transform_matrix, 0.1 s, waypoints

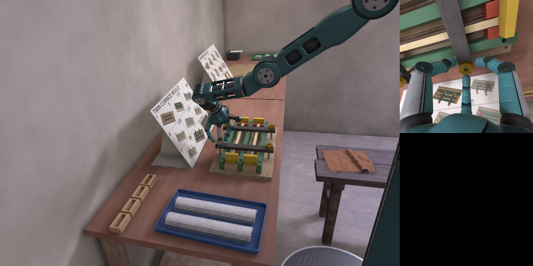R 550 58 89, 0 0 -100, 42 91 0, 40, tips 0 -29 152, 25 14 152, -24 14 152. Base. Camera -26 944 701, 53 -70 -47, -82 -57 -8
matrix: -0.906 0.423 0.000 0.550 0.423 0.906 0.001 0.058 0.000 0.001 -1.000 0.089; gripper: 0.040; thumb: 0.000 -0.029 0.152; index: 0.025 0.014 0.152; middle: -0.024 0.014 0.152
base: 0.000 0.000 0.000

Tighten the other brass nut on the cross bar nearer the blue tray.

matrix: -0.906 0.423 0.001 0.550 0.423 0.906 0.000 0.058 -0.001 0.000 -1.000 0.102; gripper: 0.041; thumb: 0.000 -0.030 0.152; index: 0.024 0.014 0.151; middle: -0.026 0.015 0.152
